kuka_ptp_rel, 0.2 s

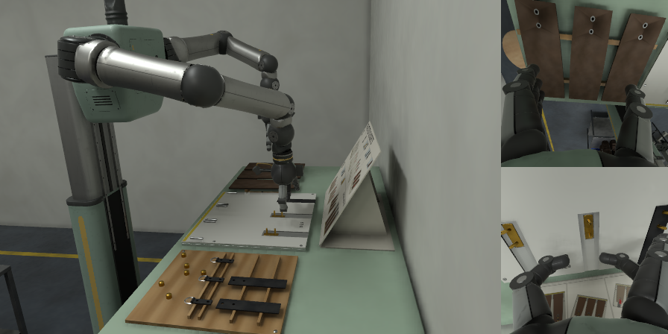R joints 78 15 -101 76 -68 -6 62, 555 -32 47, 1 10 -99, 2 99 10, 42, tips 0 -31 129, 23 101 131, 0 29 131, -23 103 129. L joints 112 67 -129 112 -70 2 -138, 444 399 145, -1 -1 -100, 1 -100 1, 126, tips 0 76 145, 23 -74 147, 0 -74 147, -23 -74 147. Torso joints 858. Base. Camera 718 -1165 505, -22 94 -28, 98 21 -6

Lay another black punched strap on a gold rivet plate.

R: PTP_REL {A1 1.44, A2 6.12, A3 -2.01, A4 5.09, A5 0.83, A6 0.50, A7 -0.95}
R: GRIP(42.3)
L: PTP_REL {A1 0.11, A2 0.05, A3 0.03, A4 0.01, A5 -0.12, A6 0.08, A7 -0.03}
SET_torso({t1 -0.9})
